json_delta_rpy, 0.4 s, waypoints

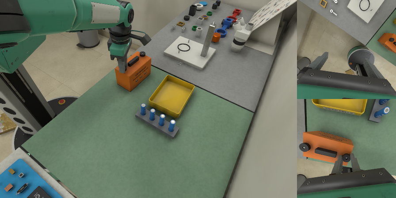R 499 17 111, -1 -1 -100, 1 -100 1, 24. L 479 403 305, 0 0 -100, 0 -100 0, 110. Camera 686 -494 582, -10 62 -78, 98 19 3

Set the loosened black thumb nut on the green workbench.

{"right": {"position": {"x": -0.7, "y": 0.7, "z": -0.6}, "rotation": {"roll": 0.8, "pitch": -0.1, "yaw": 54.5}, "grip": 0.19}, "left": {"position": {"x": -0.2, "y": 0.4, "z": -0.4}, "rotation": {"roll": 0.2, "pitch": 0.0, "yaw": 0.0}}}
